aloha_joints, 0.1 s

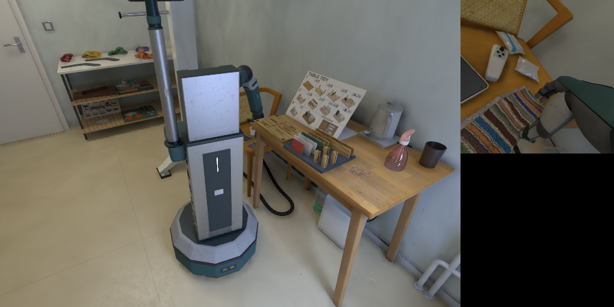R joints 59 71 87 -15 0, 388 -516 535, 0 0 -100, 52 -86 0, 70, tips 15 5 124, 21 89 125, 4 90 125. Torso joints 499. Base. Camera -1085 248 1475, 79 -27 -56, -33 -94 -2
[1.029, 1.236, 1.527, -0.266, -0.003, 0.73, 0.015, 0.005, 0.124, 0.021, 0.089, 0.125, 0.004, 0.090, 0.125, 0.499, 0.000, 0.000, 0.000]

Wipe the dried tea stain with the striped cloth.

[1.028, 1.244, 1.522, -0.269, -0.003, 0.72, 0.015, 0.005, 0.124, 0.021, 0.089, 0.125, 0.004, 0.090, 0.126, 0.499, 0.000, 0.000, 0.000]
